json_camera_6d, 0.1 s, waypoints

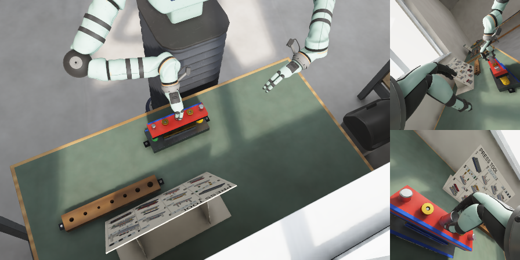R -64 -59 1235, -4 44 90, 27 87 -42, 15, tips 12 19 105, 13 55 105, 6 37 53. L 274 -161 1185, -51 58 64, 53 -38 76, 69, tips 13 2 105, 20 -80 105, 5 -81 105. Base. Camera 1229, 4 -45 -89
{"right": {"position": [-0.064, -0.059, 1.235], "rotation": [0.961, -0.226, 0.158, 0.272, 0.868, -0.416], "gripper": 0.015, "thumb": [0.012, 0.019, 0.105], "index": [0.013, 0.055, 0.105], "middle": [0.006, 0.037, 0.053]}, "left": {"position": [0.274, -0.161, 1.185], "rotation": [-0.682, -0.722, 0.116, 0.528, -0.376, 0.762], "gripper": 0.069, "thumb": [0.013, 0.002, 0.105], "index": [0.020, -0.080, 0.105], "middle": [0.005, -0.081, 0.105]}, "base": [0.000, 0.000, 0.000]}

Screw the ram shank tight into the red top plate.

{"right": {"position": [-0.064, -0.060, 1.236], "rotation": [0.695, -0.631, 0.345, 0.718, 0.640, -0.275], "gripper": 0.020, "thumb": [0.012, 0.016, 0.105], "index": [0.013, 0.059, 0.105], "middle": [0.006, 0.038, 0.053]}, "left": {"position": [0.273, -0.161, 1.185], "rotation": [-0.684, -0.720, 0.117, 0.529, -0.379, 0.759], "gripper": 0.070, "thumb": [0.012, 0.003, 0.105], "index": [0.020, -0.081, 0.105], "middle": [0.005, -0.080, 0.105]}, "base": [0.000, 0.000, 0.000]}
